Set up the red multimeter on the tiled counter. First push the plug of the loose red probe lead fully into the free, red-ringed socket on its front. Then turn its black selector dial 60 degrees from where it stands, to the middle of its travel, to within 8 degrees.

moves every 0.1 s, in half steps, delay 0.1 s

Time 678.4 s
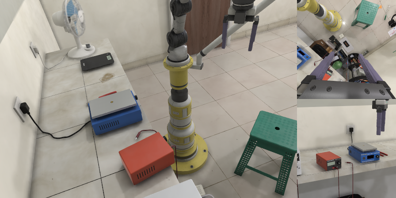C539 R571604433500600500589500455080e541544499

hold
R487506498499500502500
R466518492498500503500
R441530486497498508500
R421538479496498509500
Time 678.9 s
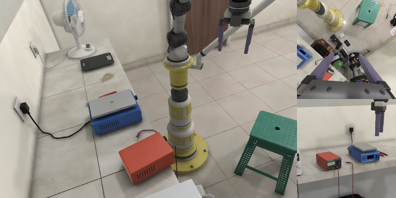C539 R566607431498600499589501455080e539544499

R412542477494498511500
R410544478493498512460
R408544479494498511460
R410544478494498511460
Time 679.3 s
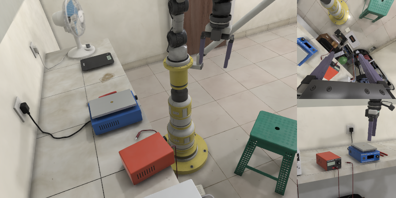C539 R547616427490599495590507457073e535544500

R410544478493498512460
R410544478493496512473
R410544478494496511500
R411544479494498511500
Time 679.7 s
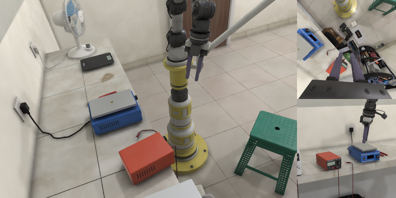C539 R526626421482598490590512458024e530545498

R411544479493498512500
R410544478493498512500
R410544478493498510500
R410544478494498511500
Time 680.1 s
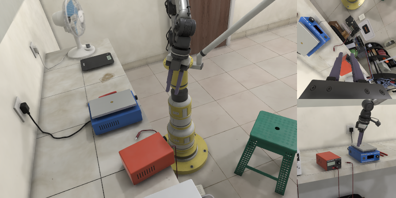C539 R506636416474596485590518459024e525547493

R412546477493498512500
R414550478493498512500
R418556479493498512500
R424562478493498512500
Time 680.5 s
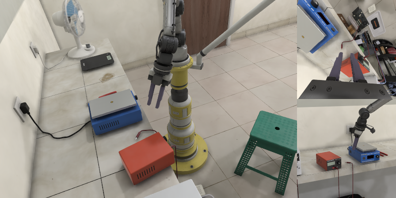C539 R486647412467592481588523460024e519551487

R436572479493498512500
R452582481492498511500
R468578486493498510500
R481562488497498508500
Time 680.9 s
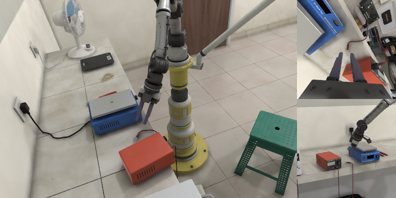C539 R473664408460588475587529460024e513560478

R490542493496498505500
R495524496498500503500
R498510499
hold
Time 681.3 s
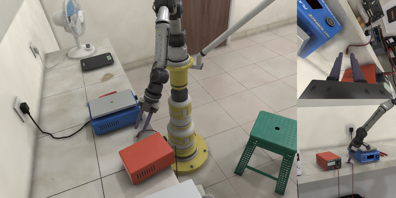C539 R471672406457586474586531460024e511567473

R500500500
hold
R500500500500500500491
R498506499
R495516496500502500500
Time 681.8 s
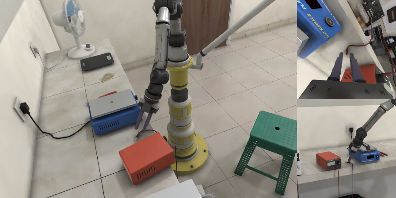C539 R471673406457586474586531460016e511567473

R494522495
R492520497500502500500
R494512495
R495506496
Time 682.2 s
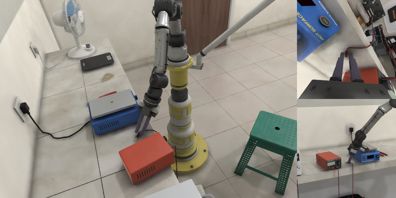C539 R470677405456586474586531458015e510570471

hold
R500502500
R500500500500500500485
hold
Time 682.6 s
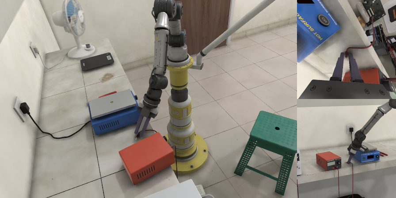C539 R469677405456586474586531458015e510571470

hold
hold
hold
hold
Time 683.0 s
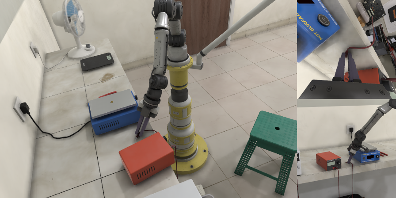C539 R469677405456586474586531458008e510571470

R514484505501506498500
R532470514503512500500
R560472523506518499500
R585482530506522499500
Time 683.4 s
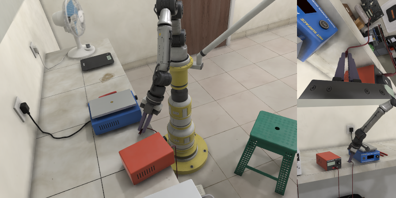C539 R474673407455587478583531453008e512568471

R594492528506524499500
R596496514506526499500
R593496489504528501500
R585498463505528504500
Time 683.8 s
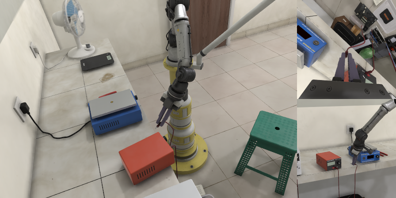C539 R495671411452587491573533440008e524567472

R569500437505524504500
R556502422504522505500
R539502417504522508500
R526502417504522508500
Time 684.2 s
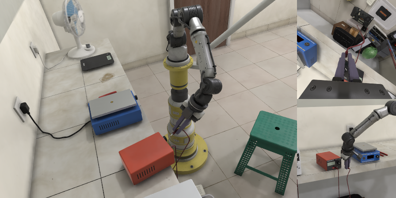C539 R510671397448585503558538428008e534578459

R505506429502518507500
R482508447502514507500
R477506468502510504500
R484504485500504503500
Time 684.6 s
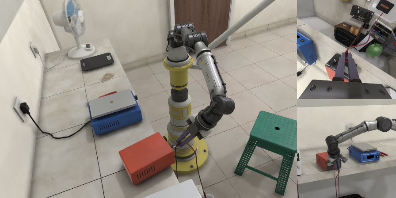C539 R510672383445583513546543422008e536599445

R492502494
hold
hold
hold
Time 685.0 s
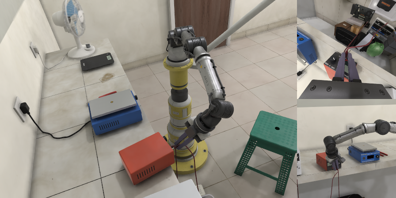C539 R508673381444582513545543422008e536603443

hold
hold
hold
hold
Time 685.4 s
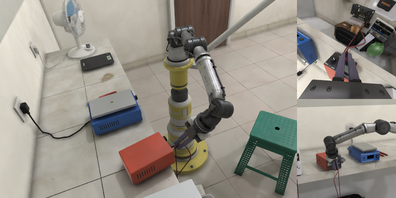C539 R508673381444582513545543422008e535603443

hold
hold
hold
hold
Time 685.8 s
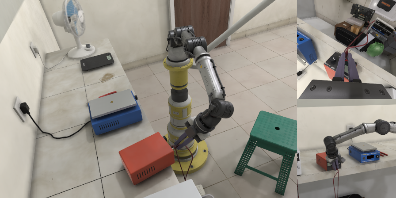C539 R508673382444582513545543422008e535603443

R494502495500502500500
R488506493
R483506492
R484502491
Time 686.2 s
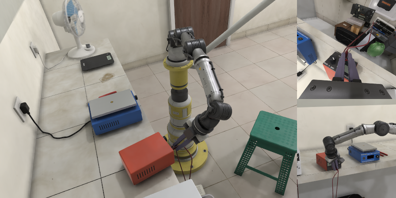C539 R507674381445582514544543422008e535605442

R486502492
R488500493
R489502494
R492502497
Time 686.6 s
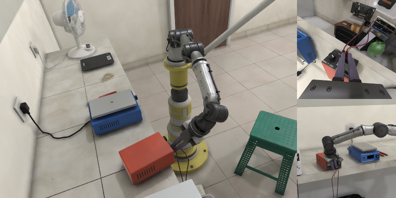C539 R504674379445582514545543422008e533607442

R495504496
R495506496
R494510498
R492512497
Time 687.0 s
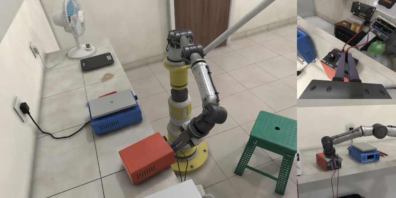C539 R503674378445582514544543422008e532609441

R488514496
R486516495
hold
hold
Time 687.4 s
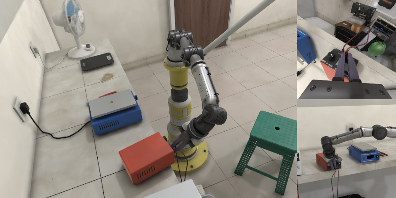C539 R503674378445582515544544422008e532611440

hold
hold
hold
R485518494
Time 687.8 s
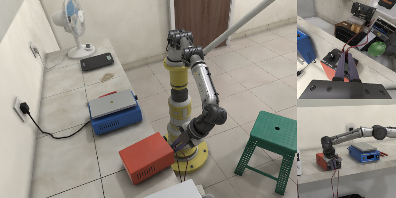C539 R503674378445582515544544422008e532611440

R483520492
R482522491
R482524491
R480526493
